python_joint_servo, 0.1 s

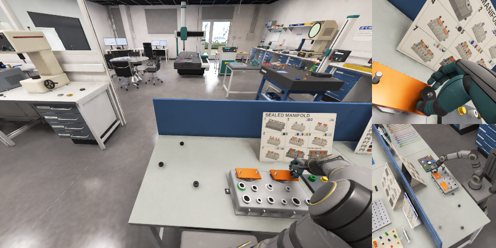R joints 69 16 18 104 26 30 -49, 400 -338 100, 0 0 -100, 92 -38 0, 34, tips 15 12 104, 20 59 105, 5 59 105. Torso joints 510. Base. Camera 26 162 638, 81 4 -59, 5 -100 0
arm.servo_j([1.197, 0.287, 0.321, 1.822, 0.446, 0.516, -0.856])
arm.gripper.move(0.034)
arm.move_thumb(0.015, 0.012, 0.104)
arm.move_index(0.020, 0.059, 0.105)
arm.move_middle(0.005, 0.059, 0.105)
torso.move(0.510)
base.move(0.000, 0.000, 0.000)

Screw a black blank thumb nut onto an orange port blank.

arm.servo_j([1.212, 0.268, 0.327, 1.847, 0.463, 0.514, -0.876])
arm.gripper.move(0.029)
arm.move_thumb(0.013, 0.015, 0.105)
arm.move_index(0.020, 0.056, 0.105)
arm.move_middle(0.005, 0.056, 0.105)
